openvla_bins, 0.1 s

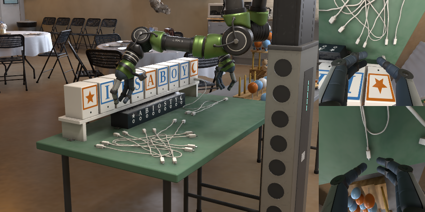R 345 -100 2331, 2 93 37, -78 -22 59, 21, tips 0 -20 145, 12 19 146, -12 19 147. L -146 -24 1656, -21 91 36, -53 20 -82, 21, tips 0 20 145, 12 -18 146, -12 -18 146. Base. Camera 1328, -1 -97 -24

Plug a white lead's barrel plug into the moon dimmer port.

127 137 126 124 130 128 44 128 128 128 128 128 128 128 128 128 128 128 128 128 128 128 43 128 128 128 128 128 128 128 128 128 128 128 128
